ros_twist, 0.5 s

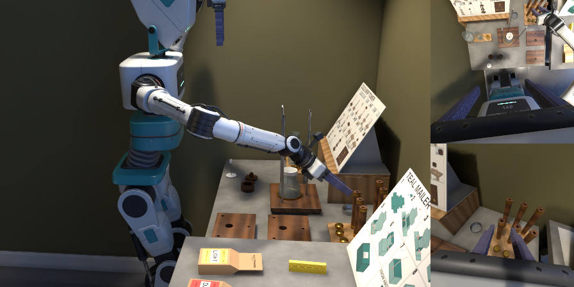R 722 -330 891, 75 13 -64, 17 -98 0, 46. L 303 4 1351, 0 0 -100, 0 -100 0, 128. Base. Camera 373 -1701 1555, -6 94 -34, 100 5 -3

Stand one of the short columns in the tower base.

right_twist: {linear: {x: 0.022, y: 0.002, z: -0.002}, angular: {x: 0.00, y: 0.00, z: 0.00}}
right_gripper: {position: 0.046}
left_twist: {linear: {x: 0.000, y: 0.000, z: 0.000}, angular: {x: 0.00, y: 0.00, z: 0.00}}
left_gripper: {position: 0.128}
cmd_vel: {linear: {x: 0.000, y: 0.000}, angular: {z: 0.000}}
